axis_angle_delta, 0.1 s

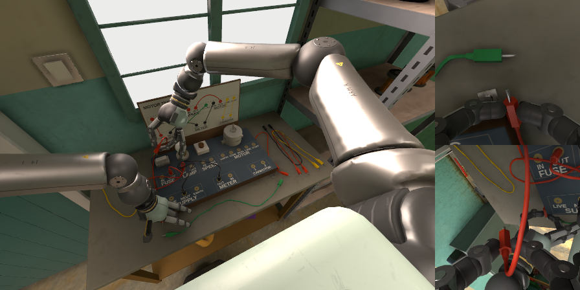R 540 -8 231, -28 63 -72, -40 -76 -51, 5, tips 0 -15 144, 23 77 145, 0 8 146, -23 78 145. L 383 63 26, -4 -7 -100, 37 93 -8, 9, tips 0 18 129, 23 -89 140, 0 -9 131, -23 -93 137. Base. Head -24 49. Camera 127 -32 662, 60 -27 -76, -41 -91 0

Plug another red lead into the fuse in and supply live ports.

right position: 0.1 0.0 0.1; rotation: -0.62 0.37 -0.69 0.7; gripper: 0.0; thumb: 0.0 2.7 -1.5; index: 0.0 0.0 0.0; middle: 0.0 -3.7 -2.7; ring: 0.0 0.1 0.0
left position: 0.0 0.0 0.2; rotation: 0.83 0.17 -0.53 0.1; gripper: 0.0; thumb: 0.0 -0.4 -0.2; index: 0.0 -0.3 -0.3; middle: 0.0 0.4 -0.2; ring: 0.0 0.1 0.0
base: 0.0 0.0 0.0
